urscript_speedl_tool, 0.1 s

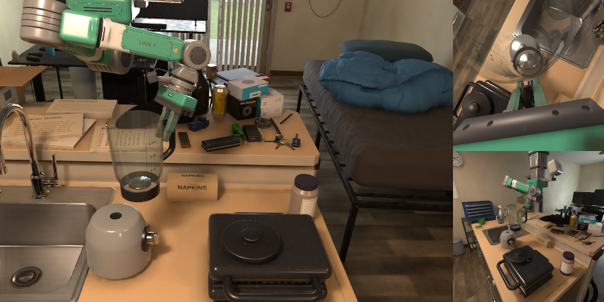R -143 468 938, -33 89 -30, -67 0 74, 18. Base. Camera 801, 3 48 88, 100 -5 0

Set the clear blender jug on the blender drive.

speedl(in_tool([0.167, 0.033, 0.099, 0.28, -0.02, -0.57]), a=5)
rq_move(255)
set_base([0.000, 0.000, 0.00])
